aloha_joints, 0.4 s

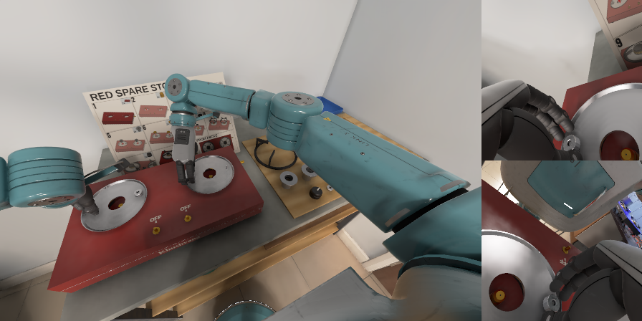R joints 99 4 -86 48 125 -102 -111, 505 -12 917, -3 11 -99, -93 36 7, 23, tips 15 28 124, 24 66 125, 6 66 125. L joints 121 39 -116 123 62 -97 123, 502 238 916, 2 12 -99, -75 -66 -9, 23, tips 15 -28 125, 24 -65 125, 6 -66 126. Torso joints 221. Base. Head -23 46. Camera 179 -31 1276, 64 -27 -72, -39 -92 0
[2.118, 0.688, -2.027, 2.150, 1.082, -1.701, 2.153, 0.24, 0.015, -0.028, 0.125, 0.024, -0.065, 0.125, 0.006, -0.066, 0.126, 1.722, 0.065, -1.502, 0.845, 2.181, -1.785, -1.938, 0.24, 0.015, 0.028, 0.124, 0.024, 0.066, 0.125, 0.006, 0.066, 0.125, 0.221, 0.000, 0.000, 0.000, -0.398, 0.799]

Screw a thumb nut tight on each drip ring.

[2.115, 0.688, -2.028, 2.149, 1.080, -1.699, 2.153, 0.00, 0.015, -0.036, 0.125, 0.024, -0.059, 0.125, 0.006, -0.058, 0.126, 1.718, 0.068, -1.503, 0.850, 2.178, -1.782, -1.939, 0.14, 0.015, 0.032, 0.124, 0.024, 0.062, 0.125, 0.006, 0.058, 0.126, 0.221, 0.000, 0.000, 0.000, -0.396, 0.800]
